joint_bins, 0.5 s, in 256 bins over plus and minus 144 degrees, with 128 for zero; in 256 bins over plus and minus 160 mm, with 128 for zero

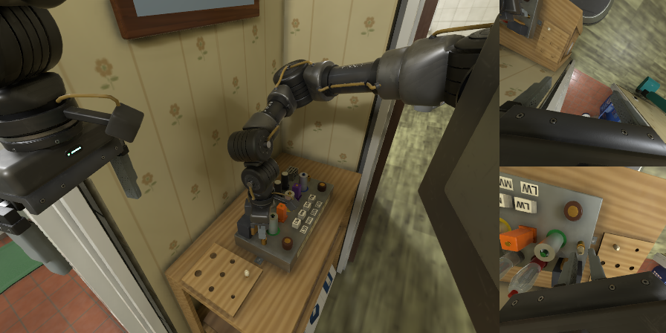R joints 76 36 -105 110 -72 -19 154, 432 -244 112, 0 0 -100, -14 99 0, 21. L joints 121 3 -111 78 -78 34 163, 558 61 453, 0 0 -100, 0 100 0, 110. Torso joints 875. Base. Camera 308 203 671, 26 -77 -58, -96 -28 -6

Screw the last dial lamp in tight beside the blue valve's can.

130 119 124 123 131 131 95 63 128 128 128 128 128 128 128 255 129 128 128 128
